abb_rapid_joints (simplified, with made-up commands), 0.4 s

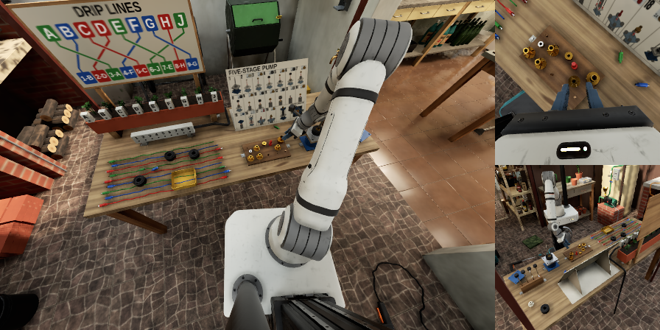R joints 21 39 113 52 35 54, 568 -88 123, 23 40 -89, 86 -50 0, 32. Torso joints 532. Base. Camera -8 146 788, 52 -3 -85, -5 -100 0
MoveAbsJ [21.2,39.0,112.7,51.7,35.4,54.3], v10, fine, tool0;
g_MoveTo 32.3;
Set_torso [532.2];
Set_base [0.0,0.0,0.0];

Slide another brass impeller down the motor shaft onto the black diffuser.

MoveAbsJ [18.7,45.4,107.9,46.9,38.9,46.0], v150, fine, tool0;
